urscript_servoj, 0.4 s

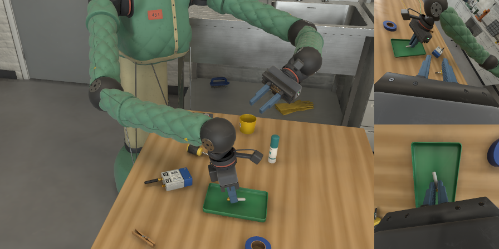R joints 68 22 -47 52 62 -91 -43, 1070 -256 31, 12 21 -97, 88 -48 1, 8. L joints 77 25 -70 77 118 -50 151, 950 -96 214, 9 -90 -42, -92 -24 31, 28. Torso joints 629. Camera 1659 -738 747, -73 42 -54, 50 87 0
servoj([1.1921, 0.3911, -0.8215, 0.9136, 1.0772, -1.5859, -0.7447]) # right
rq_move(238) # right
servoj([1.3444, 0.4343, -1.2224, 1.3462, 2.0632, -0.8697, 2.6438]) # left
rq_move(190) # left
set_torso([0.629])

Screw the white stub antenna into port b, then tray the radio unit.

servoj([1.1902, 0.4398, -0.7600, 1.0267, 1.2188, -1.6195, -0.8727]) # right
rq_move(254) # right
